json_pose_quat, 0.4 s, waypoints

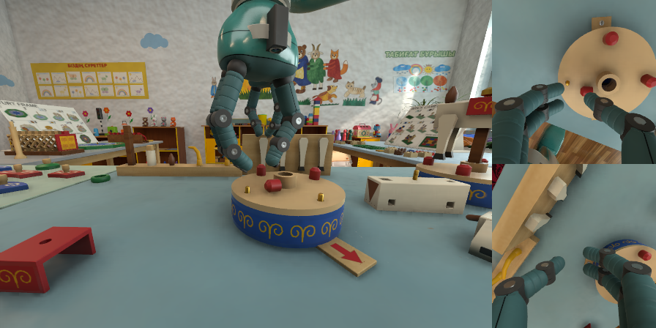R 559 10 123, 0 0 -100, -68 -74 0, 21, tips 0 -20 145, 12 19 147, -12 19 147. L 385 19 94, -2 1 -100, 48 -88 -2, 24, tips 0 21 145, 12 -20 146, -12 -20 147. Base. Head 6 12. Camera 178 10 127, 97 11 -21, 11 -99 0
{"right": {"position": [0.559, 0.010, 0.123], "rotation": [0.000, 0.932, -0.363, -0.002], "gripper": 0.021, "thumb": [0.000, -0.020, 0.145], "index": [0.012, 0.019, 0.147], "middle": [-0.012, 0.019, 0.147]}, "left": {"position": [0.385, 0.019, 0.094], "rotation": [0.006, -0.969, -0.247, 0.009], "gripper": 0.024, "thumb": [0.000, 0.021, 0.145], "index": [0.012, -0.020, 0.146], "middle": [-0.012, -0.020, 0.147]}, "base": [0.000, 0.000, 0.000], "head": [0.111, 0.209]}

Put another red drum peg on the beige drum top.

{"right": {"middle": [-0.012, 0.018, 0.146]}, "left": {"position": [0.387, 0.013, 0.091], "rotation": [0.006, -0.833, -0.553, 0.014], "middle": [-0.012, -0.020, 0.146]}}
